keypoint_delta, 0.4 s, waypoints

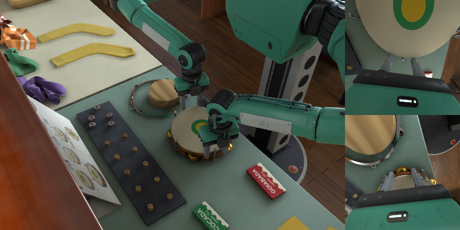R 56 823 873, 1 100 -4, 95 0 31, 50. L 124 825 659, -1 100 5, 95 0 31, 50. Base. Camera 877, -1 71 71, 100 1 0

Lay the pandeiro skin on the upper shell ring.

R497500502507500496498499495 L498500499493499503502499506 B500500500
